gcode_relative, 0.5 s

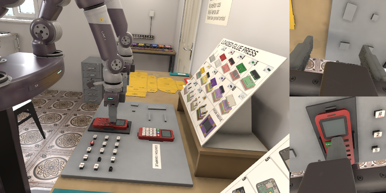R 385 -16 891, 0 0 -100, 0 -100 0, 0. L 403 218 943, 1 0 -100, 0 -100 0, 94. Base. Camera 502 -679 1274, 0 92 -39, 100 3 7

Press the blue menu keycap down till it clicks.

T1 G91 G1 X-0.7 Y-0.3 Z-11.9 A0.0 B0.0 C0.0 S0.2
T2 G91 G1 X-0.9 Y-0.2 Z0.5
